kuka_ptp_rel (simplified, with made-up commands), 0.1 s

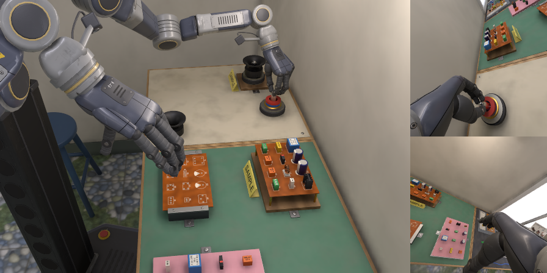R joints 82 92 -49 129 91 -96 47, 356 -263 377, 0 0 -100, 100 0 0, 96, tips 15 -12 123, 21 106 124, 4 106 125, -13 107 122, -28 104 102. L joints 61 53 -52 54 73 -78 -68, 533 426 81, 0 0 -100, -71 70 0, 8, tips 16 -34 124, 23 -56 125, 6 -57 125, -10 -42 56, -22 -42 51. Torso joints 608. Base. Camera 555 -681 777, -18 75 -63, 98 21 -2

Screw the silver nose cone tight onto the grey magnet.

R: PTP_REL {A1 0.04, A2 0.00, A3 0.06, A4 0.02, A5 0.05, A6 -0.02, A7 -0.01}
L: PTP_REL {A1 -2.17, A2 2.02, A3 0.28, A4 -4.53, A5 1.48, A6 -2.58, A7 -5.88}
L: GRIP(0.0)
